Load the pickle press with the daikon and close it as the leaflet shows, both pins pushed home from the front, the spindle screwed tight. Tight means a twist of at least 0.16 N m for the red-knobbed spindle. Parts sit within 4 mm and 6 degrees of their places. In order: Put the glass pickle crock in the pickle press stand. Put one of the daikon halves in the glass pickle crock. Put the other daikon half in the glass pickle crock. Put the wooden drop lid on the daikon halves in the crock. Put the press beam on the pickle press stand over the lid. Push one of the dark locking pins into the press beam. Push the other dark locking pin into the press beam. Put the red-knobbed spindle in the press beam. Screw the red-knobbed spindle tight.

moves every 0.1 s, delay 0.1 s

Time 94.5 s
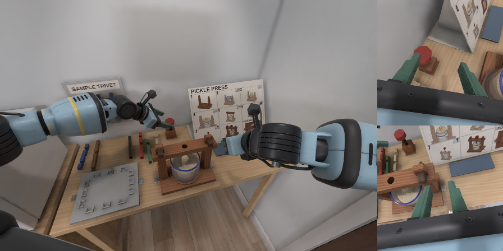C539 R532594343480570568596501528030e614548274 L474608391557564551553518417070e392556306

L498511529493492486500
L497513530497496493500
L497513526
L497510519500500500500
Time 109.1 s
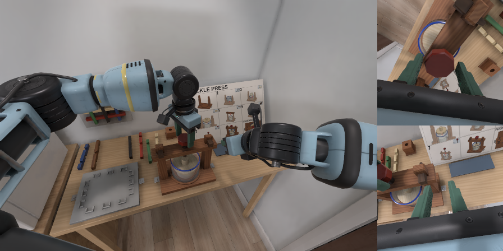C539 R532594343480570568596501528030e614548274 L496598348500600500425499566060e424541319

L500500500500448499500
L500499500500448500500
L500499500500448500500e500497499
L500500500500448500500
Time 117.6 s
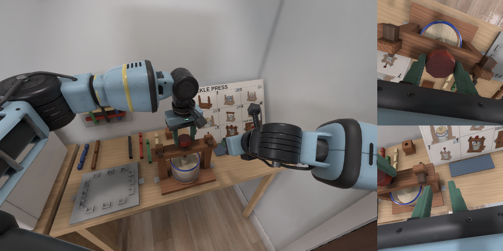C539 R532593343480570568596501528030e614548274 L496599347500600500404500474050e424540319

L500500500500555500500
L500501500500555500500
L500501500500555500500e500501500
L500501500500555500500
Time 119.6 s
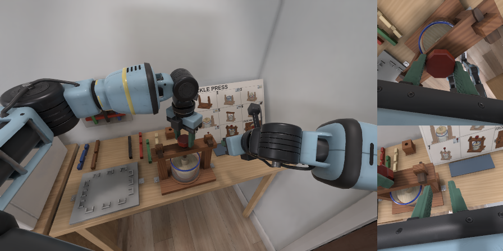C539 R532593343480570568596501528030e614548274 L496599347500600500572500431050e424544319

L500500500500511500500
L500500500
hold
hold
L500500500500478500500
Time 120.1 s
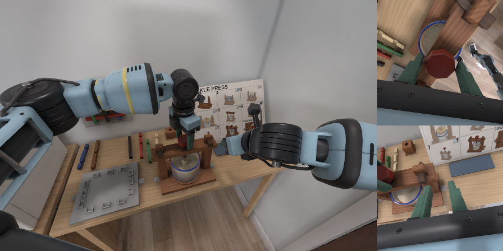C539 R532593343480570568596501528030e614548274 L496599347500600500558500419060e424543319

L500500500500457500500
L500500500500450500500e500498500
L500500500500449500500
L500500500500449500500
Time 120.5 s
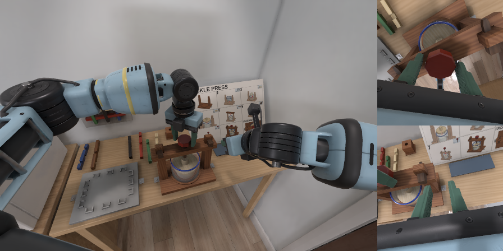C539 R532593343480571568596501528030e614548274 L496599347500600500594500467060e424543319

L500500500500450500500e499498499
L500500500500450500500
L500500500500449500500
L500501500500449500500e500499500
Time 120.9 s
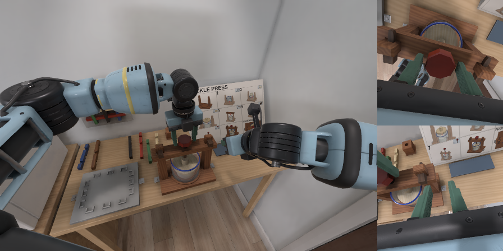C539 R532594344480570568596501528030e614548274 L496600348500600500591500542060e424543319

L500499501500450500500
L500499500500450500500
L500501500500450500500e500498500
L500500500500449500500
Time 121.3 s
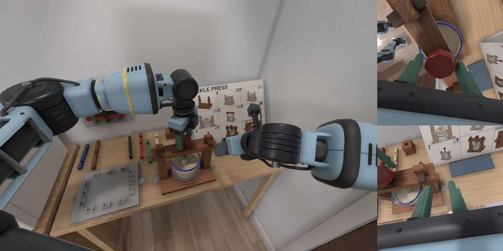C539 R532594343480570568596501528030e614548274 L496600348500600500536500593060e424543319

L500499500500449500500
L500500500500450500500e501498500
L500500500500450500500
L500500500500449500500
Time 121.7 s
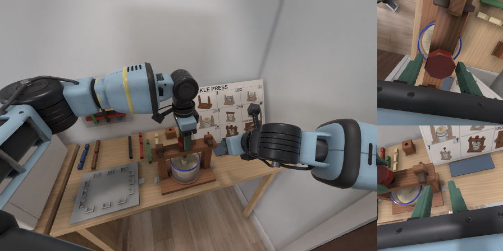C539 R532594343480570568596501528030e614548274 L496600348500600500461500592060e424542319

L500501500500449500500e500498500
L500500500500450500500
L500499500500450499500
L500500500500449499500e500497500
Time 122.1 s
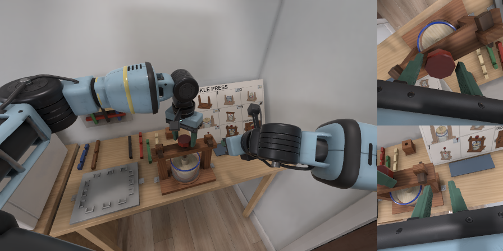C539 R532594343480571568596501528030e614548274 L496599348500600500408500539060e424541319

L500500500500449500500
L500499500500450500500
L500500500500450500500e500498500
L500501500500450500500
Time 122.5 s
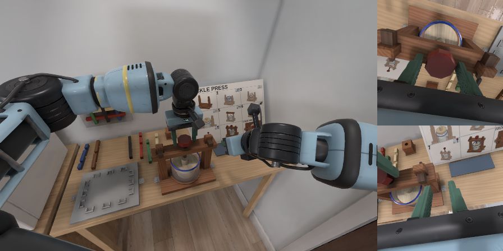C539 R532594343480570568596501528030e614548274 L496599348500600500407500463060e424541319

L500500500500453500500
L500499500500471499500
L500500500500490499500
hold
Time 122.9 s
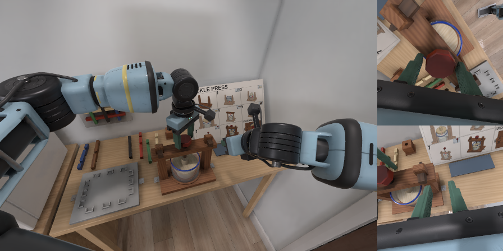C539 R532593343480570568596501528030e614548274 L496599347500600500440500420060e424540319

L500500500500500500482
hold
hold
hold
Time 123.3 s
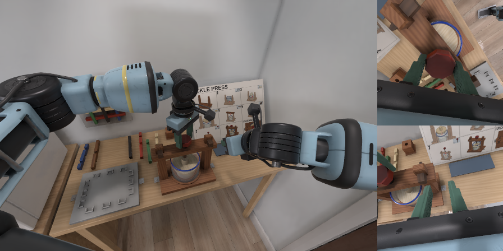C539 R532593343480570568596501528030e614548274 L496599347500600500440500420050e424540319

L500500500500504500500
L500500500500523501500e502498500
L500500500500544501490
L500500500500553500500e500500500
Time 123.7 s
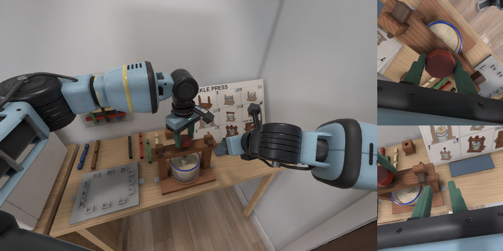C539 R532593343480570568596501528030e614548274 L496599348500600500423500437050e424540319

L500501500500555500500
L500500500500555500500
L500500500500554500500e501501500
L500500500500554501500
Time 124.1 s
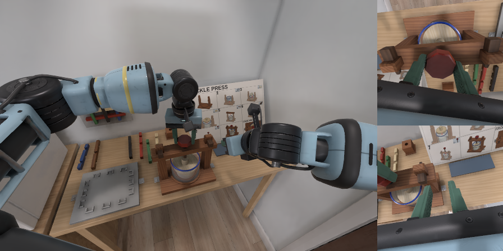C539 R532594343480571568596501528030e614548274 L496600348500600500401500515050e424541319

L500500500500555501500
L500501500500555500500e500501501
L500501500500554500500
L500501500500555500500
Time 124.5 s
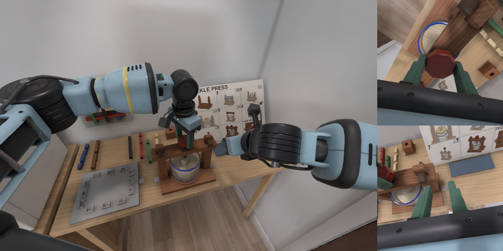C539 R532594343480571568596501528030e614548274 L496600347500600500444501583050e424541319

L500501500500555500500e501501500
L500501500500555500500
L500501500501555500500
L500501500501554500500e500500500
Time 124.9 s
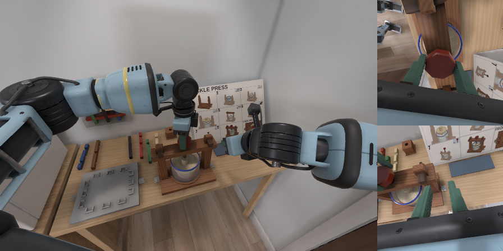C539 R532593343480570568596501528030e614548274 L496600348500600499525501597050e424543319

L500501500500554500500
L500501500500555500500
L500501500500555500500e499501500
L500501500500555500500
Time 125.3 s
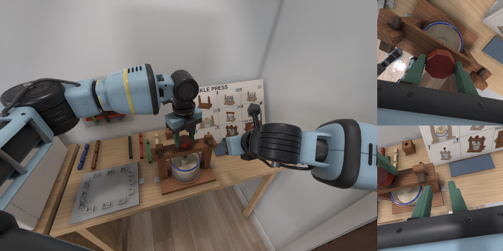C539 R532594343480571568596501528030e614548274 L496600348500600500588500547050e424543319

L500501500500555500500
L500501500500555500500e500501500
L500501500500554500500
L500501500500555500500
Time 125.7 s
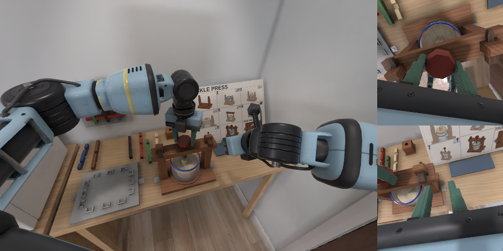C539 R532593343480570568596501528030e614548274 L496600347499600500594500466050e424544319

L500501500500551500510e499500500
L500501500500531500500
L500500500500511500500
hold
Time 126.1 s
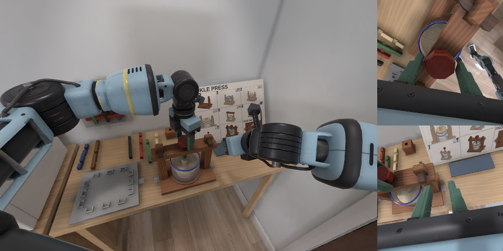C539 R532593343480571568596501528030e614548274 L496600347499600500559500419060e424544319

hold
hold
L500500500500477500500
L500500500500454499500
L500500500500446499500e498498499
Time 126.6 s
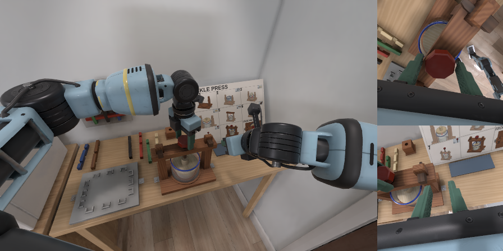C539 R532593343480570568596501528030e614548274 L496600347499600500569500428060e424544319

L500500500500445500500
L500500501500445500500
L500501500500446500500e500499500
L500499500500446500500
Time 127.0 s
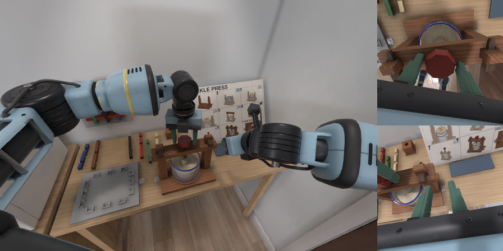C539 R532594343480570568596501528030e614548274 L496601348500600500600500503060e424544319

L500499500500446500500
L500501500500445500500e501498500
L500500500500445500500
L500500500500445500500
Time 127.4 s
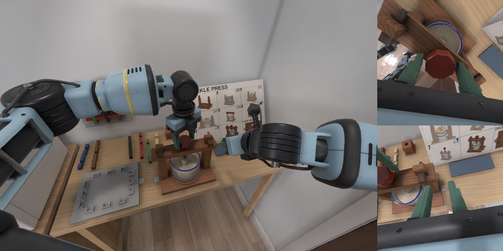C539 R532594343480570568596501528030e614548274 L496601348500600500565500576060e424544319

L500501500500445500500e500498500
L500500500500445500500
L500499500500446499500
L500500500500446499500e500498500
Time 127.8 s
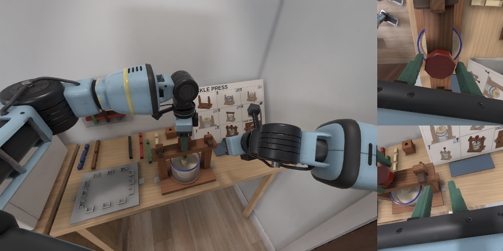C539 R532594343480571568596501528030e614548274 L496600348499600500487500599060e424543319

L500500500500445500500
L500500500500446500500
L500500500500446500500e500498500
L500500500500445500500
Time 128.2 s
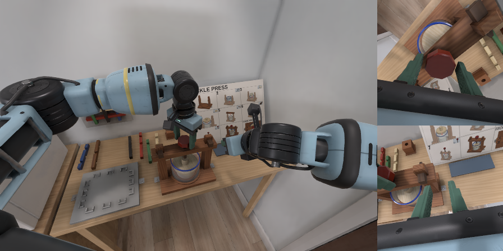C539 R532594343480570568596501528030e614548274 L496601348500600500418500558060e424543319

L500500500500445499500e500497500
L500500500500446499500
L500499500500445500500
L500500500499445500500e501497500
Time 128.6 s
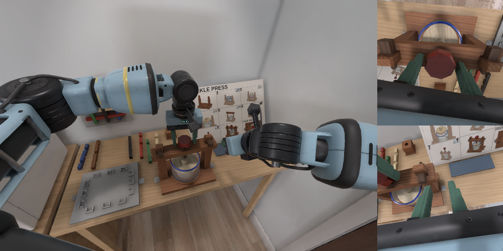C539 R532594343480570568596501528030e614548274 L496600348500600500402500478060e424541319

L500500500500450500500
L500500500500469500500
hold
hold
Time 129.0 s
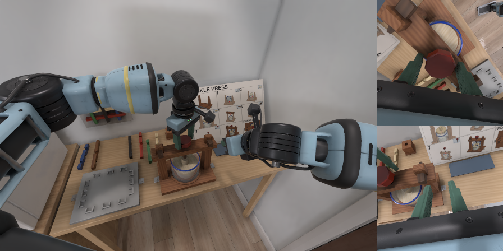C539 R532594343480570568596501528030e614548274 L496600348500600500438499421060e424541319

L500500500500500500482
hold
hold
hold
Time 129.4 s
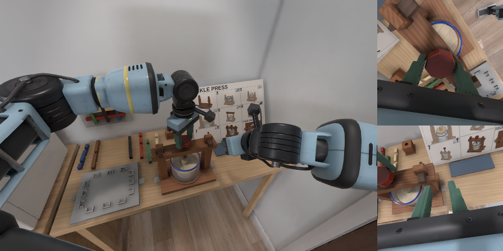C539 R532594343480570568596501528030e614548274 L496600348500600499440499420051e424541319

L500500500500504500500
L500500500500522500500
L500500500500540500500e499500500
L500500500500549500500
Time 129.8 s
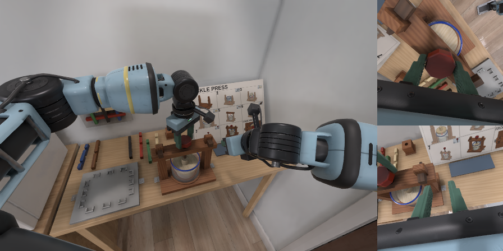C539 R532594343480570568596501528030e614548274 L496600348500600500423499436050e424541319

L500500500500550500500
L500500500500551500500e498501499
L500500500500551500500
L500500500500550500500
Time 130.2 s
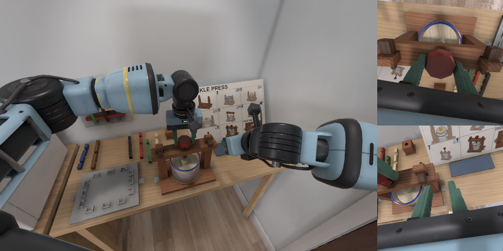C539 R532593343480570568596501528030e614548274 L496600347500600500400500498050e424542319

L500501500500550500500e499500500
L500500500500551500500
L500500500500551500500
L500500500500550500500
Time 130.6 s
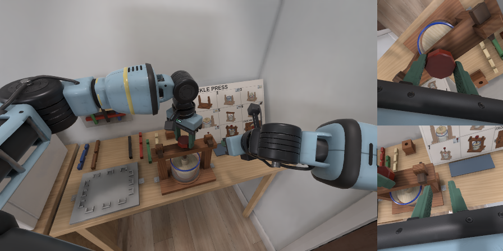C539 R532594343480571568596501528030e614548274 L496600347500600500434500575050e424543319

L500500500500550500500e500499500
L500500500500551500500
L500500501500551500500
L500500501500551500500e500500500
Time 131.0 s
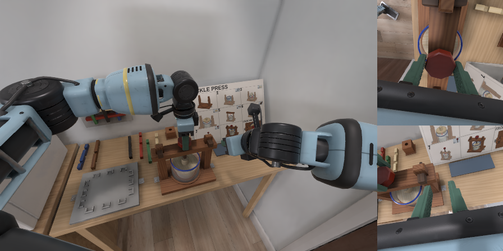C539 R532593343480570568596501528030e614548274 L496601347500600500505500600050e424543319

L500500500500551500500
L500500500501551500500
L500500500500550500500e500500500
L500500500500550500500
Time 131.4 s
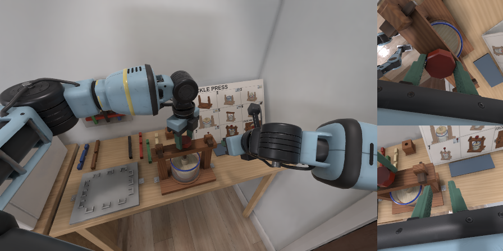C539 R532593343480570568596501528030e614548274 L496601347500600500567500574050e424544319

L500500500500551500500
L500500500500551500500e500500500
L500500500500549500500
L500500500501543500500
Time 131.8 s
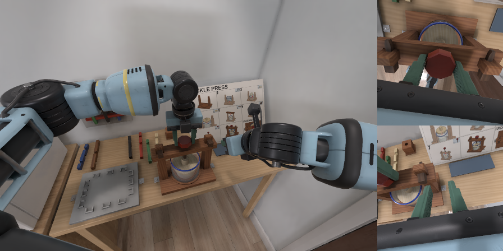C539 R532593343480570568596501528030e614548274 L496601347500600499600500506050e424544319

L500500500500536500500
L499500500500534500500e500498500
L499500501500531500500
L500500501500519500500
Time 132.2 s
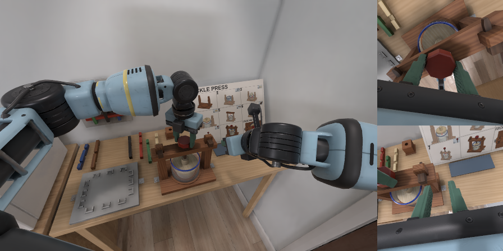C539 R532593343480570568596501528030e614548274 L496601347500600500586500450050e424544319

hold
hold
L500500500501501500514
hold
